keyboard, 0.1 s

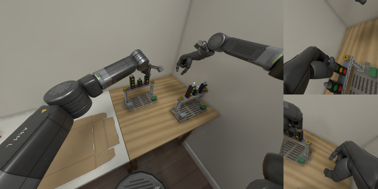R 245 316 538, -24 97 -10, -41 0 91, 15, tips 15 25 124, 15 68 126, 6 43 74, -10 40 66, -21 39 60. L 33 369 551, -5 98 20, -36 17 -92, 0, tips 35 -65 102, 20 -42 64, 5 -41 64, -10 -37 59, -22 -37 55. Base. Head -10 40. Camera 588, 1 70 72, 100 -1 0

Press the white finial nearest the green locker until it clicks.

R> x1 L> f3
